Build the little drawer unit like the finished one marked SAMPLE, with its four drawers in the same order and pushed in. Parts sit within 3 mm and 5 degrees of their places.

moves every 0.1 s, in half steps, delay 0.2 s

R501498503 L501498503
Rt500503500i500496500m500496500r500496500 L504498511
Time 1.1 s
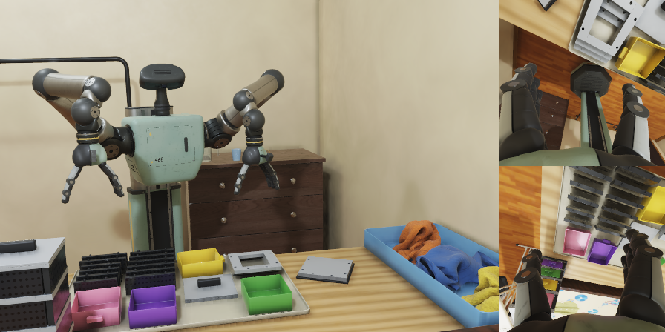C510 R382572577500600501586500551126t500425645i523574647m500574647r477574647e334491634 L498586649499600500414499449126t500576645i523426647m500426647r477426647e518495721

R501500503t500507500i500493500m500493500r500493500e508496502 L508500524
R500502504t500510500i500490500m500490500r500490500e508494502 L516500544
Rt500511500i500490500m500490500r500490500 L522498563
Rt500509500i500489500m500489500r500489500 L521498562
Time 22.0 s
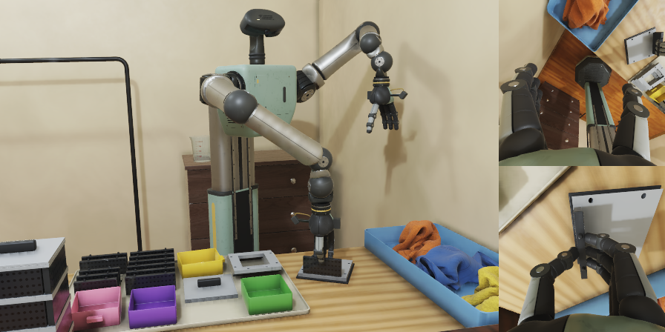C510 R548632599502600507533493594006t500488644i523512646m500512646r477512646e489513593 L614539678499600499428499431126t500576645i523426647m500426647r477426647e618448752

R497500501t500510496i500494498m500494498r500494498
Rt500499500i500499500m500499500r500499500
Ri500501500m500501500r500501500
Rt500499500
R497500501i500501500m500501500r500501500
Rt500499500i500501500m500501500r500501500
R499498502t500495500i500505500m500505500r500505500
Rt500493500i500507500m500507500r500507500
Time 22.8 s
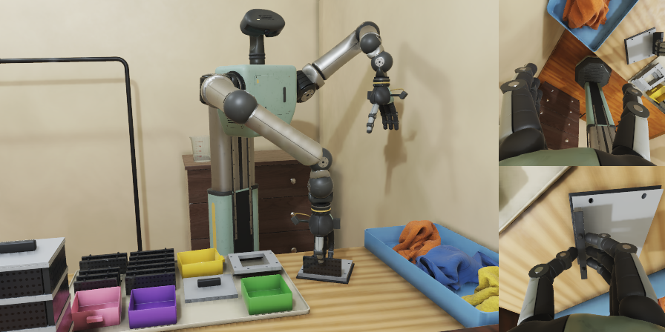C510 R548633599502600507533493594010t500486644i523513646m500513646r477513646e488513593 L615539678499600500428499431126t500576645i523426647m500426647r477426647e618448752

Ri500505500m500505500r500505500
Rt500496501
R497490501t500499501i500501501m500501501e507492499
R497474501t500504499i500499500m500498500r500498500
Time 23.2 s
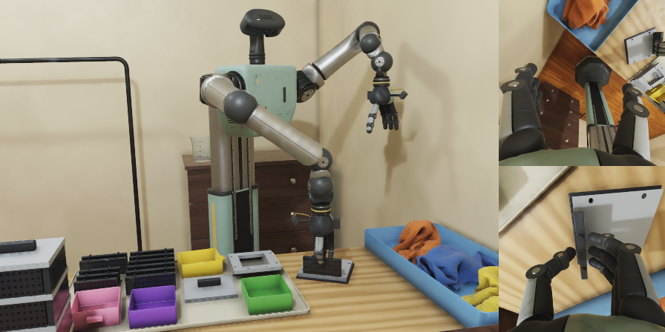C510 R548633599502600507533493594021t500480644i523519646m500519646r477519646e489513593 L615539678499600499428499431126t500576645i523426647m500426647r477426647e618448752

R488460501t500501500i500500501m500500501r500501500
R466452496
R437452491499498502500t500507498i500496499m500496499r500497499
R414454488499494502500t500499501i500499500m500499500r500500501
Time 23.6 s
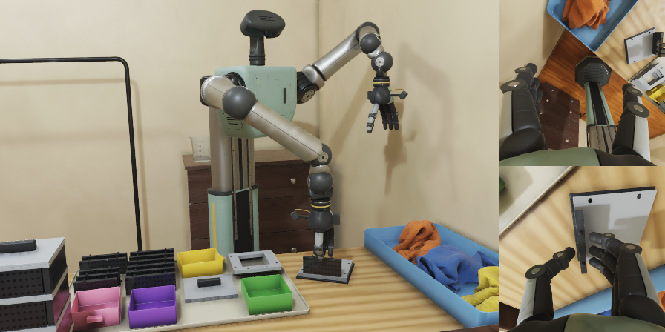C510 R547628599502600507533493594020t500481644i523519646m500519646r477519646e487509592 L615539678499600499428499431126t500576645i523426647m500426647r477426647e618449752

R400462486500488500500r500501501e401480488
R392474484500486500500t500504499i500497499m500497499r500499500e394494494
R387486484497486501500t500499500i500499500m500499500r500498500
R389492485497486501500e394508510
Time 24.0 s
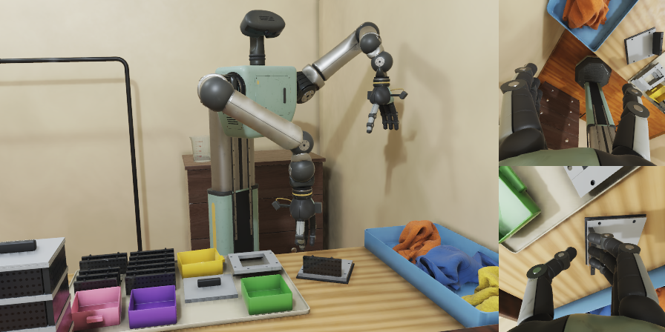C510 R531618596502600506529494596018t500482645i523518647m500517647r477519647e469503589 L615539678499600499428499431126t500576645i523426647m500426647r477426647e618449752

R389496485499486502500t500498501
R387496484499488502500m500501500
R390494483497488501500
R389496485497486501500
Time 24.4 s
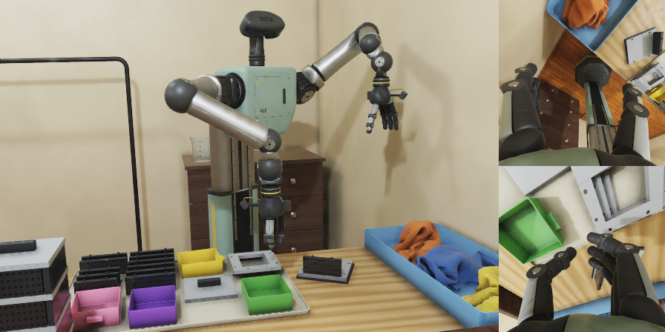C510 R507617592501600505518495598017t500482644i523517646m500516646r477517647e444504591 L614539678499600500428499431126t500576645i523426647m500426647r477426647e618449752

R389494485498486499500
R389494485499486502500
R389496485499486502500
R389496485497486501500
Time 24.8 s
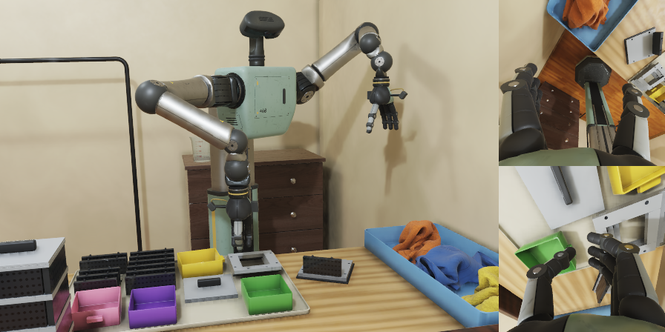C510 R483615588501600504509496600018t500481645i523517646m500517646r477517647e421504600 L614539678499600500428499431126t500576645i523426647m500426647r477426647e618449752

R389498485497486501500
R391502486497486501500e440498557
R389508485497486501500e450496555
R391512486497488501500e460500549
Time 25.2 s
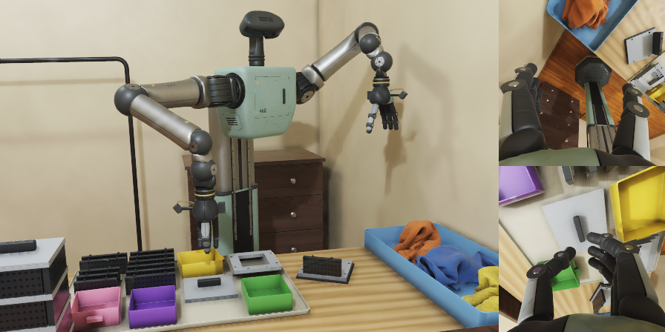C510 R461615585500600503500497600018t500481645i523517646m500517646r477517647e403506614 L614539678499600500428499431126t500576645i523426647m500426647r477426647e618449752

R391514486498488499500e467504544
R394516485498486499500e471498539
R397518487497488501500e481498529
R418516490499492502500e490502515
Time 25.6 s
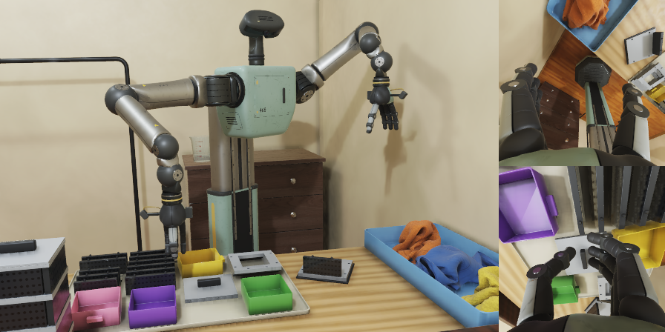C510 R438617581500600502490498599018t500481645i523517646m500517646r477517647e393506626 L614539678499600500428499431126t500576645i523426647m500426647r477426647e618449752

R444518492
R470526498
R491524500
R499512502
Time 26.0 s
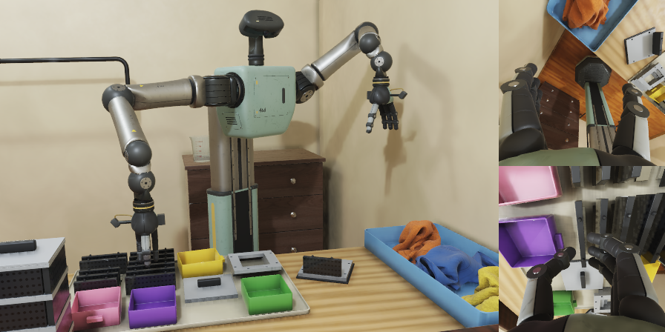C510 R416622578500600501482499598018t500481645i523517646m500517646r477517647e390506630 L614539678499600500428499431126t500576645i523426647m500426647r477426647e618449751

hold
hold
hold
hold
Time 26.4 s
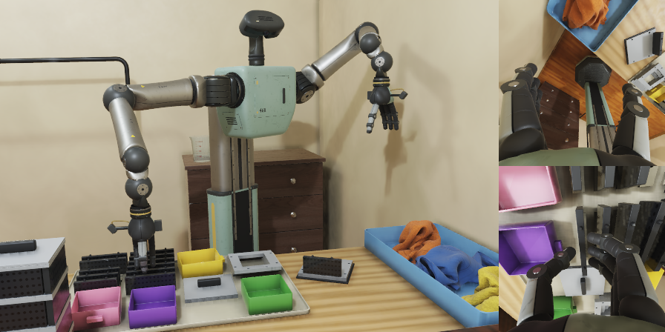C510 R415626577500600501482499598018t500481645i523517646m500517646r477517647e391506629 L614539678499600500428499431126t500576645i523426647m500426647r477426647e618449752

hold
R503498504
hold
R501498503
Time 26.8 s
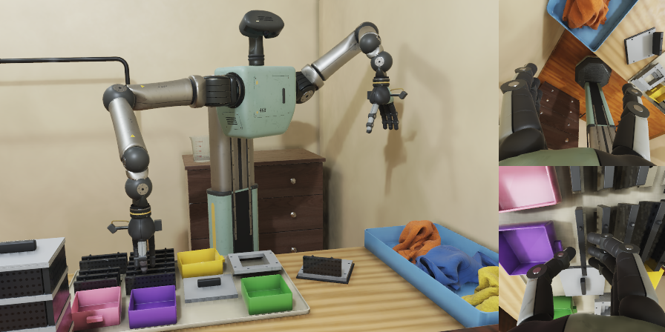C510 R415626577500600501482499598018t500481645i523517646m500517646r477517647e391506629 L614539678499600500428499431126t500576645i523426647m500426647r477426647e618449752

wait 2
R499512502510500498500
R497526501517500497500e539496444
R499532497513500497500e540494446
R499530502t500502500i500499500m500499500r500498500e527496464
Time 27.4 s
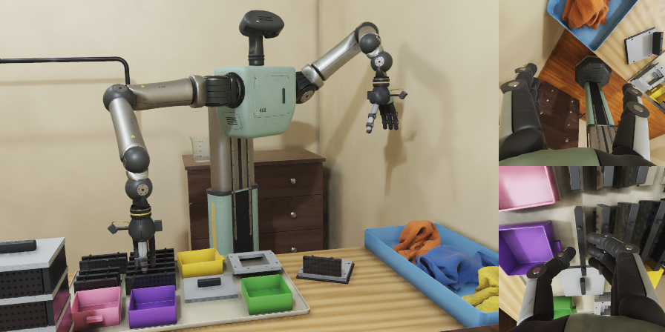C510 R415627578500600504482496598018t500481645i523517646m500517646r477517647e393506627 L614539678499600499428499431126t500576645i523426647m500426647r477426647e618449751

R500518504t500505500i500495500m500496500r500495500
R500504504500500500500t500505500
Rt500505500i500495500m500496500r500495500
R499498502t500505500i500496500m500495500r500496500
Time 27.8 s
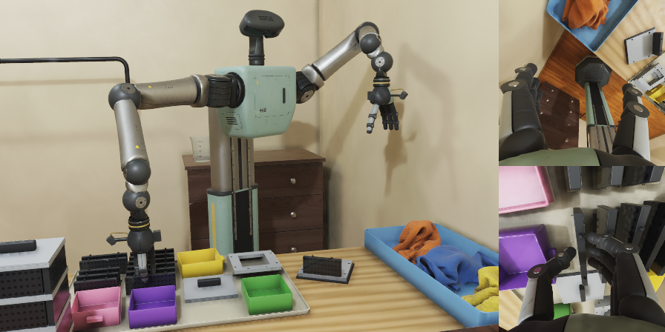C510 R415633577501600510482491598016t500483645i523516647m500516646r477515647e399505619 L614539677499600500428499431126t500576645i523426647m500426647r477426647e618449752

Rt500505498i500498499m500499499r500498499
Rt500513494i500494497m500495498r500494497
R501496503t500519490i500490495m500492496r500490495
R500482504t500517492i500491496m500492497r500491496
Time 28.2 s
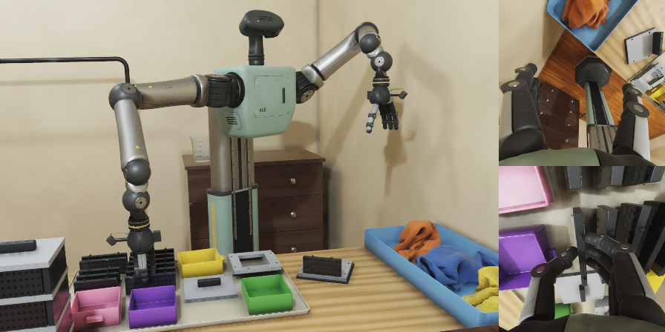C510 R415633577501599510482490598009t500486646i523512647m500512647r477512647e399505618 L614539678499600500428499431126t500576645i523426647m500426647r477426647e618449752

R500468504t500517492i500490496m500492497r500490496
R499462502t500518491m500491497
R499466502r500489496
R501478503
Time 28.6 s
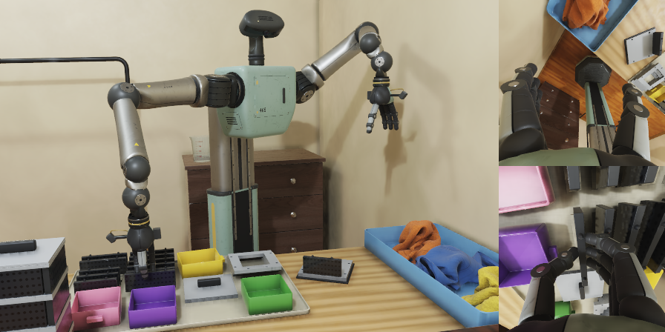C510 R415631578501599510482490598007t500487644i523512646m500512646r477512646e397504620 L614539677499600500428499431126t500576645i523426647m500426647r477426647e618449752

hold
hold
hold
R504482504
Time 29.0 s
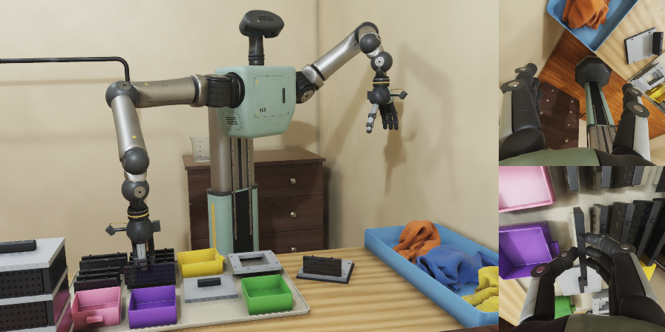C510 R415626578501600510482491598007t500487644i523512646m500512646r477512646e395503623 L614539678499600500428499431126t500576645i523426647m500426647r477426647e618449752

R514466507
R538452513500510500500
R560446519500524500500
R579446521500532500500
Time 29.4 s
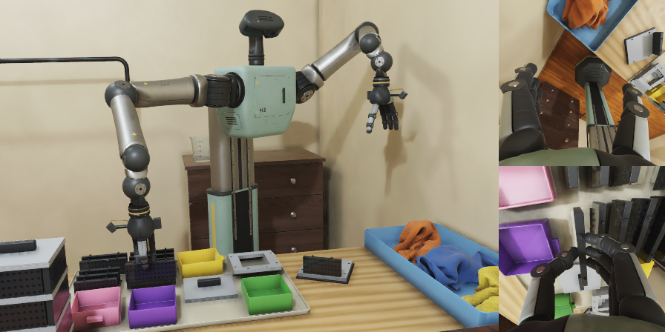C510 R416623578502599510482490598007t500487644i523512646m500512646r477512646e394503624 L614539678499600500428499431126t500576645i523426647m500426647r477426647e618449752

R587454523500534500500
R595470525501536498500
R600484528501536498500
R605492528501536498500
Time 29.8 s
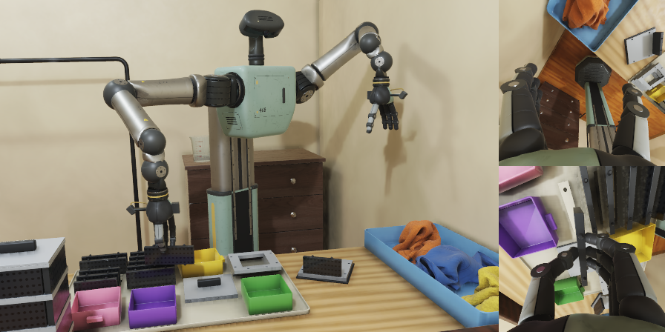C510 R432612582503600509503491600007t500487644i523512646m500512646r477512646e393502626 L614539678499600500428499431126t500576645i523426647m500426647r477426647e618449752

R605494528501536498500
R603494527500536500500
R604492529500536500500
R604492529501536498500
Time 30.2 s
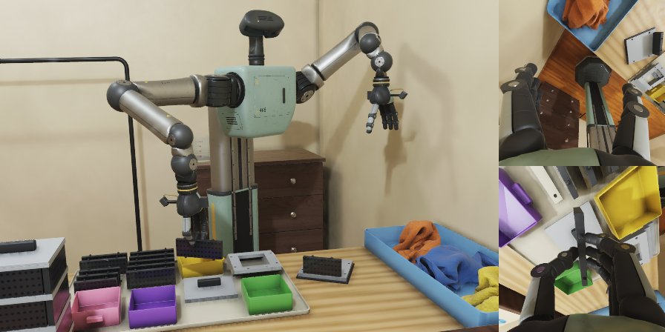C510 R454610587506599508530490595007t500487644i523512646m500512646r477512646e398503620 L614539678499600500428499431126t500576645i523426647m500426647r477426647e618449751

R602494529501536498500
R602494529501536498500
R602494529500536500500e575504444
R604494529500536500500e586502445
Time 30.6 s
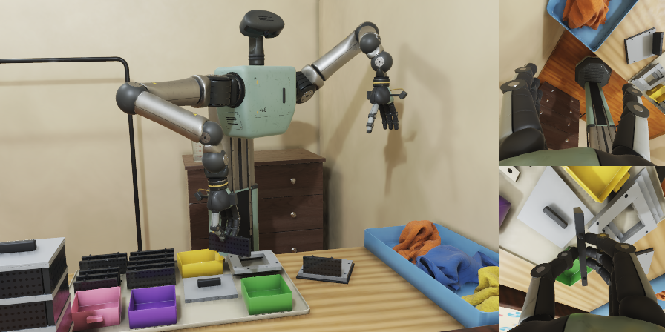C510 R477609593508599507554490584007t500487644i523512646m500512646r477512646e408505609 L614539678499600500428499431126t500576645i523426647m500426647r477426647e618449751

R606492526499536497500e592502450
R604494529501536498500t500517492r500490496
R604492529501536498500
R602494529500536500500
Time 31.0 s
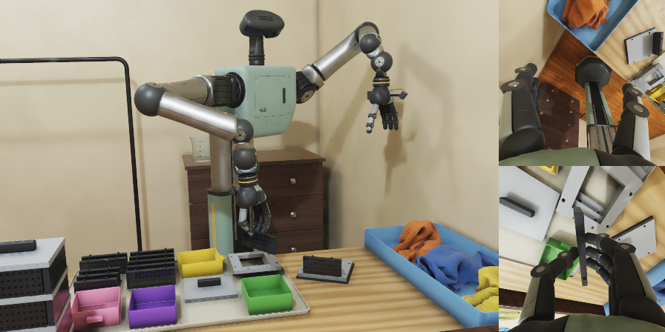C510 R496608598509599504572490569007t500487644i523512646m500512646r477512646e426506598 L614539678499600500428499431126t500576645i523426647m500426647r477426647e618449751

R602494529500538500500
R604492529500536500500e611504479
R604492529501536498500e615500488
R604492529498536499500e612508495
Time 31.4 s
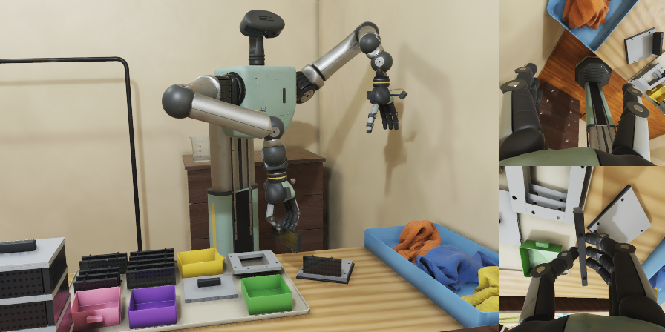C510 R522608604510599502589490544007t500487644i523512646m500512646r477512646e448508591 L614539678499600500428499431126t500576645i523426647m500426647r477426647e618449752

R602494529498536499500e612512504
R602494529500536500500e614506512
R603494527501536498500
R602496529501536498500
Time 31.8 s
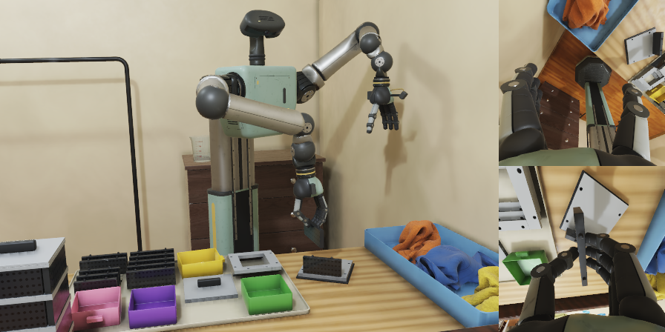C510 R544607610510599499598490519007t500487644i523512646m500512646r477512646e472509590 L615539678499600500428499431126t500576645i523426647m500426647r477426647e618449752

R594500527500536500500
R576520522500536500500
R555542516500534500500
R528566507498530499500
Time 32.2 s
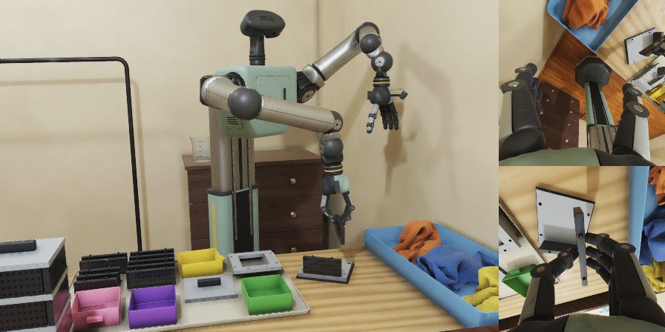C510 R566606615509600497599491492007t500487644i523512646m500512646r477512646e495511595 L615539678499600500428499431126t500576645i523426647m500426647r477426647e618449752

R508576502498526499500
R497564501500516500500e513536515
R496544498e506522510
R498520499e506508505
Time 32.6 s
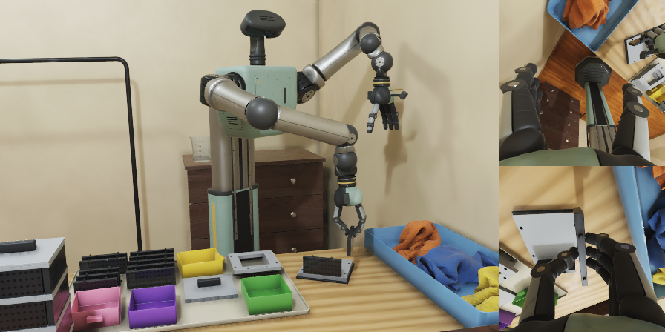C510 R575619618507600495595492469007t500487644i523512646m500512646r477512646e505520601 L615539678499600499428499431126t500576645i523426647m500426647r477426647e618449752

Re504500502
hold
hold
R497498501
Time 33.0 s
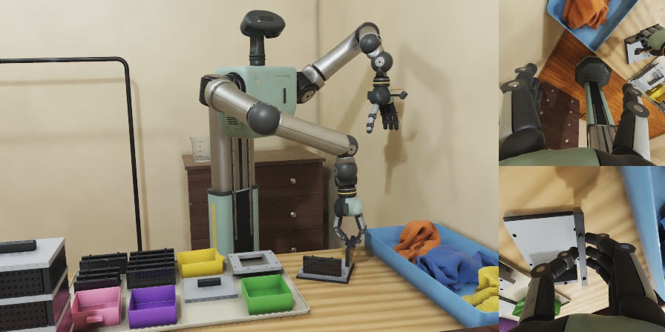C510 R575626617507600495594492467007t500487644i523512646m500512646r477512646e506522602 L615539678499600499428499431126t500576645i523426647m500426647r477426647e618449752

hold
R496498500
hold
R495498502
hold
R497498501
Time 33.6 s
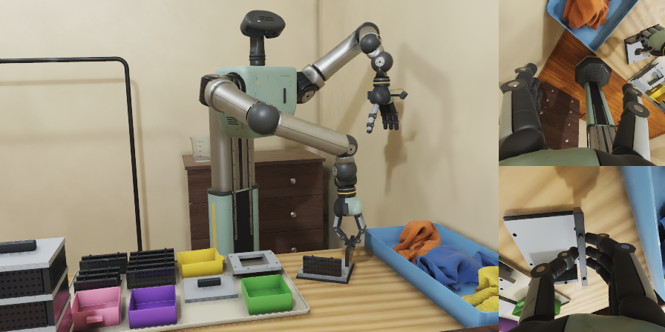C510 R574626617507600495594492467007t500487644i523512646m500512646r477512646e505522602 L615539678499600499428499431126t500576645i523426647m500426647r477426647e618449752

hold
R496502496
R489510486503502499500
R485516481
R485514481
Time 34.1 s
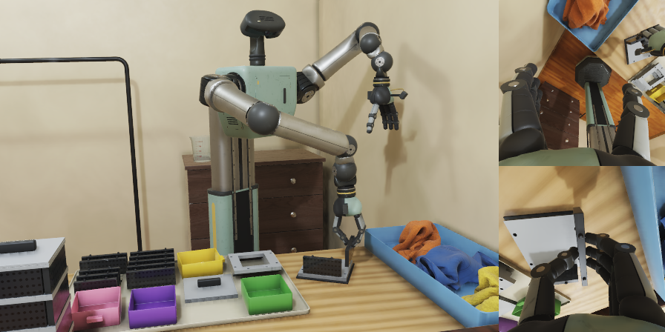C510 R574626617507600495594492467007t500487644i523512646m500512646r477512646e505522602 L615539678499600499428499431126t500576645i523426647m500426647r477426647e618449752

R488512487501500498500
R494512495
R498512499
R497512501
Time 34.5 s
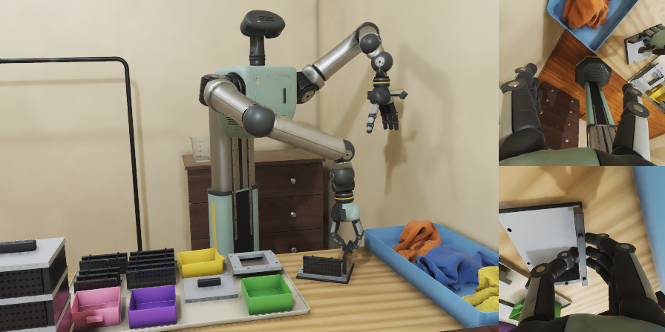C510 R571629613508600496594491466007t500487644i523512646m500512646r477512646e502524601 L615539678499600499428499431126t500576645i523426647m500426647r477426647e618449752

R497508501
hold
hold
hold
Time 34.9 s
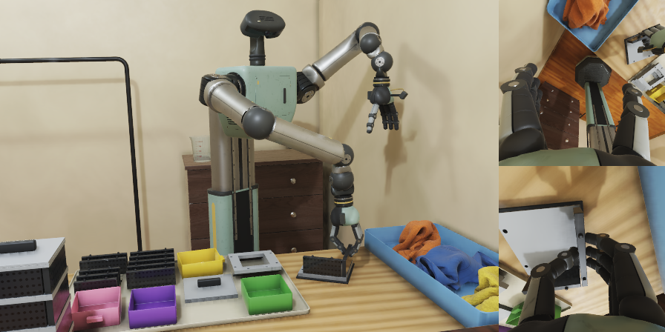C510 R571632613508600496594491466007t500487644i523512646m500512646r477512646e502526601 L615539678499600499428499431126t500576645i523426647m500426647r477426647e618449752

Rt500509496i500495498m500496498r500495498
R499496502t500501500i500499500m500499500r500499500
Rt500499500i500501500m500501500r500501500
hold
Rt500500499i500501500m500501500r500501500
Rt500499500i500501500m500501500r500501500
Rt500495500i500505500m500505500r500505500
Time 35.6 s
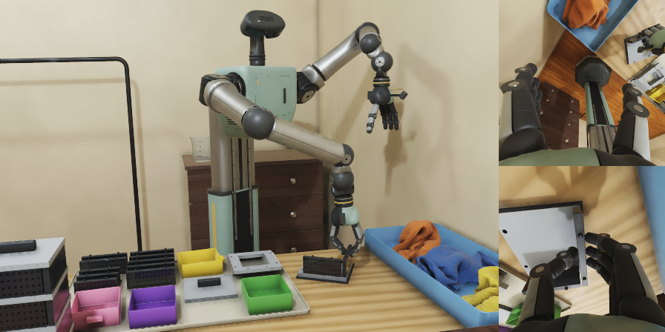C510 R571632613508600496594491466010t500485645i523513646m500513646r477513647e502526601 L615539678499600499428499431126t500576645i523426647m500426647r477426647e618449752

Rt500492500i500506500m500506500r500506500
Rt500493500
Rt500496500
Rt500501500i500499500m500500501r500499500
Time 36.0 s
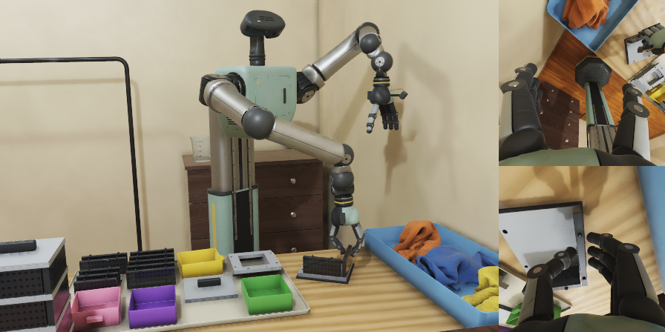C510 R571632613508600496594491466019t500481645i523517646m500518646r477518647e502526601 L615539678499600499428499431126t500576645i523426647m500426647r477426647e618449752

R497486501i500499500m500499500r500499500
R496468500t500507498i500497499m500497499r500496499
R479450501t500502500i500499500m500498500r500499500
R456438503t500504499i500498500m500498500r500498500
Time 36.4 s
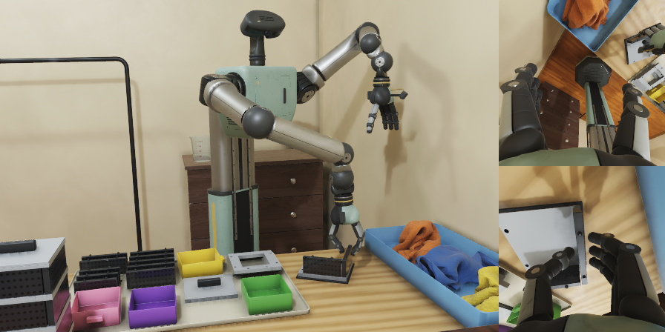C510 R571630613508600496594491466021t500480645i523518646m500519647r477518647e501525601 L615539678499600499428499431126t500576645i523426647m500426647r477426647e618449752

R431434504502492501500t500499501i500501501m500501501r500500501
R416438503501482503500i500500501m500500501e431456468
R401452502501472503500m500499500
R393472500501466503500m500499500
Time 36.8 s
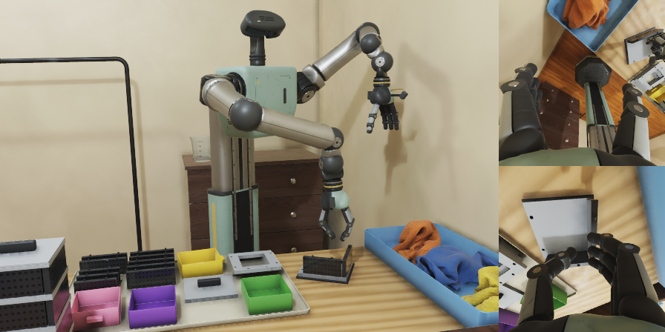C510 R563619613508600497594491468017t500483644i523517646m500517647r477517647e492519595 L615539678499600499428499431126t500576645i523426647m500426647r477426647e618449752

R387490497501464503500r500500499
R386498495501464503500
R388502496501466503500
R387502497499466502500
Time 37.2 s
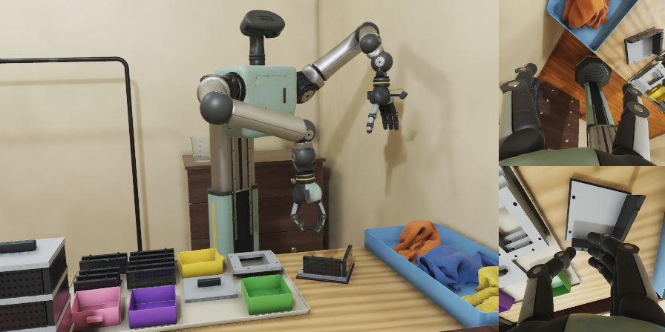C510 R538612613508600499600492495018t500482645i523517647m500517647r477517647e472513590 L615539678499600499428499431126t500576645i523426647m500426647r477426647e618449752

R387502497499466502500
R386502496501464503500
R387502497501466503500
R387502497499466502500
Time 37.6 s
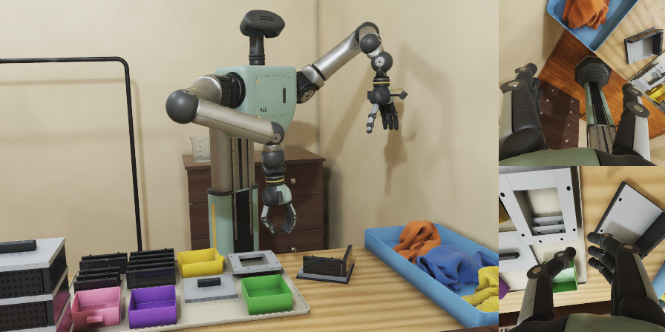C510 R514612612507600500598493520018t500481645i523517647m500517647r477517646e447511591 L614539678499600499428499431126t500576645i523426647m500426647r477426647e618449752

R389500498499464502500
R389500498499464502500
R387502502499464502500
R386502504499464502500
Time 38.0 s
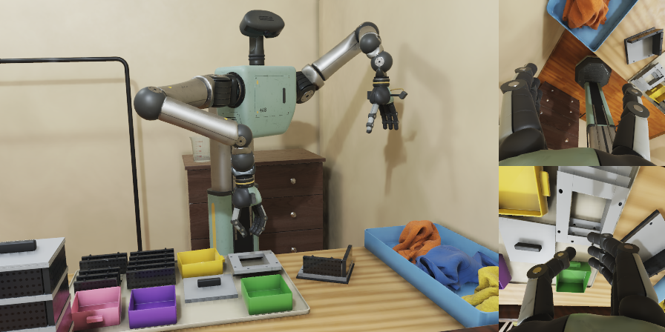C510 R489613611506600502589494545018t500481645i523517647m500517647r477517646e423509600 L614539678499600500428499431126t500576645i523426647m500426647r477426647e618449752

R389500507499466502500
R388500509498466504500e421482586
R391500513499464502500e426482590
R390500514499464502500e435480590
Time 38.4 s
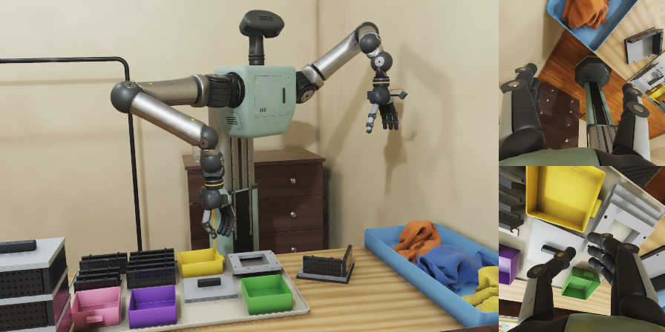C510 R468613611504600503577495564018t500481645i523517647m500517647r477517646e401504616 L614539678499600500428499431126t500576645i523426647m500426647r477426647e618449752

R389500516499464502500e445476593
R390502519499464502500
R392502520497464501500
R389500521497464501500
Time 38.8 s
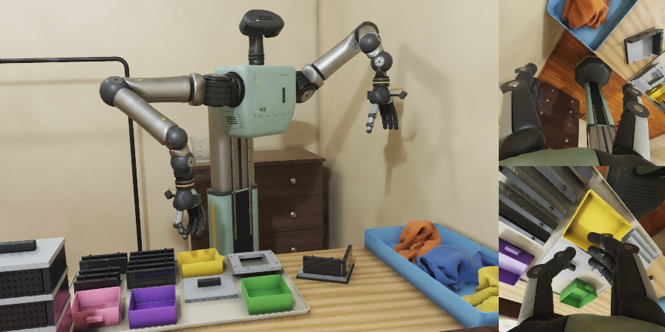C510 R444613614503600503557496582018t500481645i523517647m500517647r477517646e386499637 L614539678499600500428499431126t500576645i523426647m500426647r477426647e618449751

R389500521497464501500e481468578
R389502521499464502500e487470565
R390506519499464502500e492478556
R392508515497464501500
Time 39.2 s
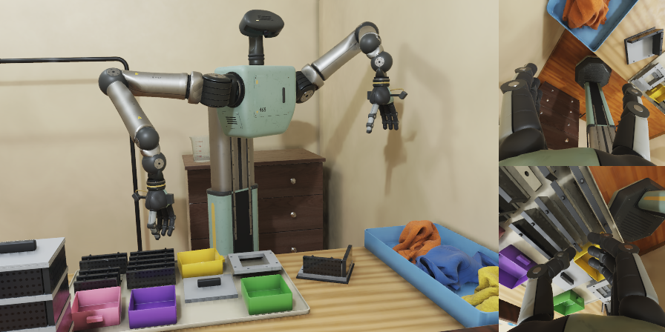C510 R417614618502600502531497595018t500481645i523517647m500517647r477517646e380492655 L614539678499600500428499431126t500576645i523426647m500426647r477426647e618449751

R388512513497464501500
R392512511497466501500
R390516510497466501500e499492511
R391518508497464501500e499502502
